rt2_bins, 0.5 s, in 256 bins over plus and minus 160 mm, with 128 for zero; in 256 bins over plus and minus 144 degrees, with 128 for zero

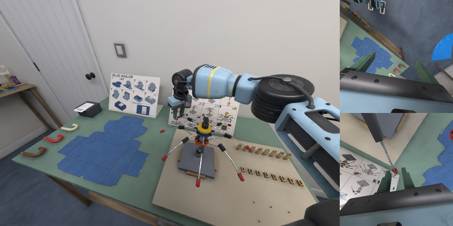R 652 -164 987, 8 3 -100, -29 96 1, 29. L 371 466 1292, 0 0 -100, 0 100 0, 110. Base. Head -12 36. Camera 186 -18 1357, 79 -17 -59, -21 -98 0

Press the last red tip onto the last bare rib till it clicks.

0 109 116 180 128 129 128 188 128 128 128 128 128 128 0 128 128 128 128 128
